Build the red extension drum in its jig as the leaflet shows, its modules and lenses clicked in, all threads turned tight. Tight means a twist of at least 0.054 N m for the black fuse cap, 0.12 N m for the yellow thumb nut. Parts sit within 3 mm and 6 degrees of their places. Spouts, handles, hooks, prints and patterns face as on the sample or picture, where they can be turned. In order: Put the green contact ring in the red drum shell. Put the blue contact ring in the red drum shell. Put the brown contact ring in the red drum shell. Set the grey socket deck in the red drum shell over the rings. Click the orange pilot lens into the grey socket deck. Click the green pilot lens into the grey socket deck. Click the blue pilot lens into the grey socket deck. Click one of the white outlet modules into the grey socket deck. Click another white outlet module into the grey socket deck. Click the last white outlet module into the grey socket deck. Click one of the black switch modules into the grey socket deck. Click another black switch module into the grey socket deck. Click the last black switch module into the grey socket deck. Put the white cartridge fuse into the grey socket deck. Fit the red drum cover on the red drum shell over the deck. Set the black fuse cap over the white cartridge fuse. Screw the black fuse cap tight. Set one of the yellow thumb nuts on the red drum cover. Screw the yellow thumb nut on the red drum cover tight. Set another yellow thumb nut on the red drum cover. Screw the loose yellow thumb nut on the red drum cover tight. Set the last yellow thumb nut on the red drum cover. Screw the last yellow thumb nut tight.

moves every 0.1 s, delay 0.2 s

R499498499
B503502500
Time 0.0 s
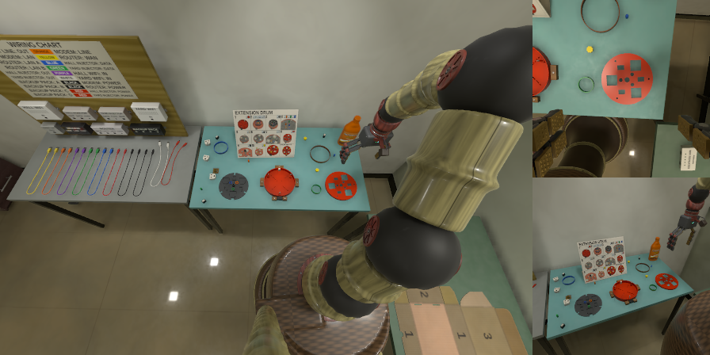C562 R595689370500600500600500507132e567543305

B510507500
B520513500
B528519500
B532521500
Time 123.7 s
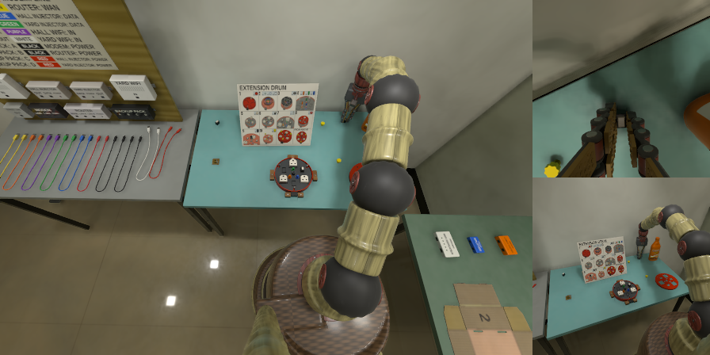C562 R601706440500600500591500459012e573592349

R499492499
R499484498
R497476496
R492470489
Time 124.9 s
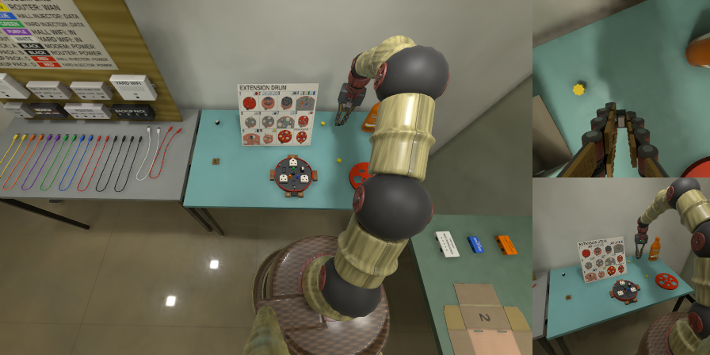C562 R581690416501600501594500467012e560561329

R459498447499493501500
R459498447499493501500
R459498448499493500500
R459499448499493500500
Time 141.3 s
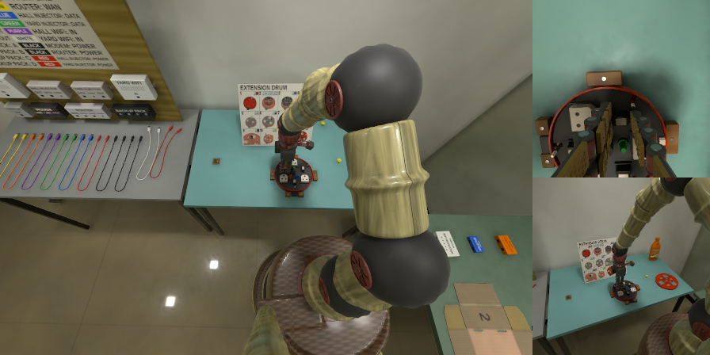C562 R520701369500600500503500600024e533549308

R483476503
R470477504499500500495
R455483506
R443489509
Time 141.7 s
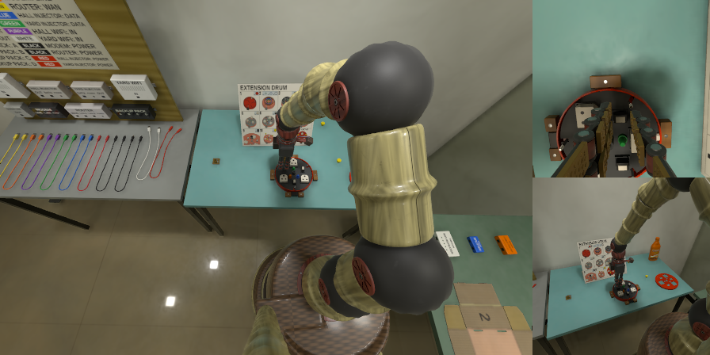C562 R515693370500600501503499600024e531545303

R436494509
R434497509
R434498509
R435499509501500502500
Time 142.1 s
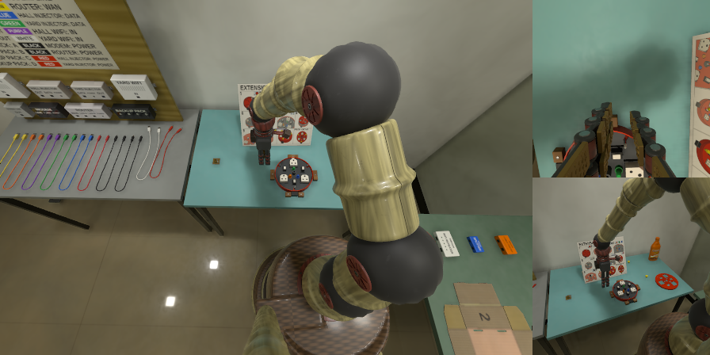C562 R496690374501600499503501600020e524547305

R434500510
R436504509
R441508509
R450512507
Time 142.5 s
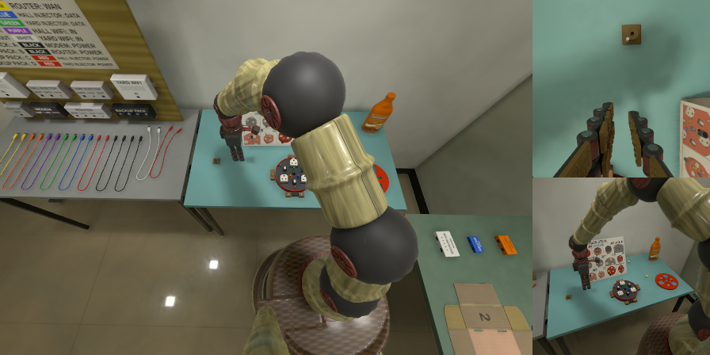C562 R466690379501600500503500600019e507555311

R463515505
R476515503
R489512501
R496507501
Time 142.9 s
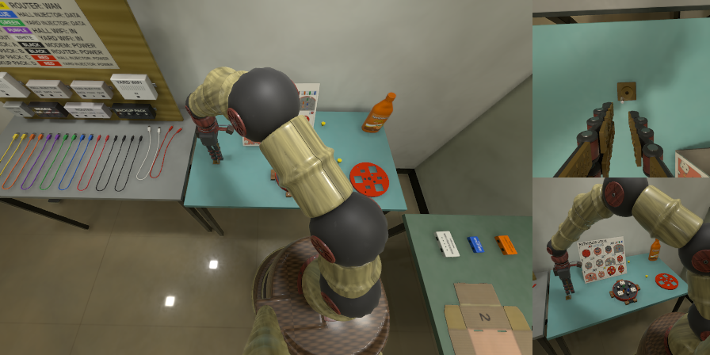C562 R449694381501600500503500600019e499562315

hold
hold
hold
R501500499
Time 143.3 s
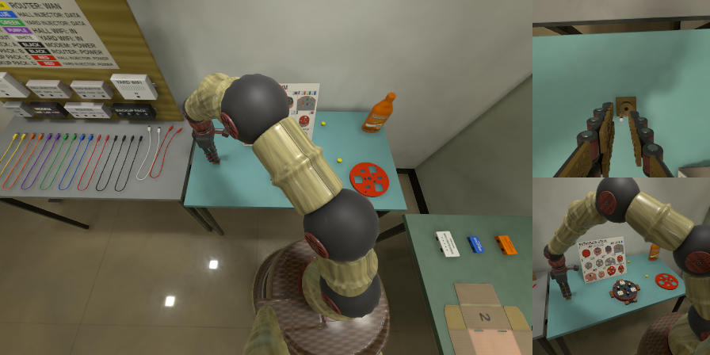C562 R445699382500600500503500600019e496565317

R501503499
R501507499
R501509499
R501508499
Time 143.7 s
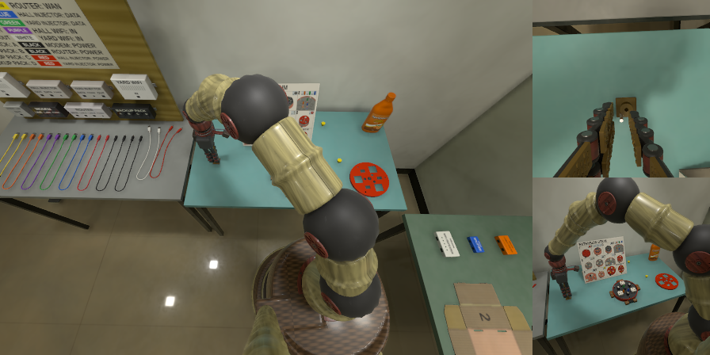C562 R445700382500600500503500600019e496565317

R501505499500500500481
hold
hold
hold
